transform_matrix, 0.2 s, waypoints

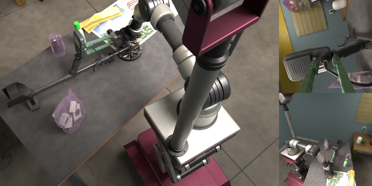R 597 254 179, -4 99 12, -4 12 -99, 34. Camera -215 412 1142, 42 -23 -88, -49 -87 0
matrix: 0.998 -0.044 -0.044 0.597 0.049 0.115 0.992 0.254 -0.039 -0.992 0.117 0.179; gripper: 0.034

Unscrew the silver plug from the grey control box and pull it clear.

matrix: 0.998 -0.043 -0.042 0.596 0.047 0.114 0.992 0.260 -0.038 -0.992 0.116 0.180; gripper: 0.020
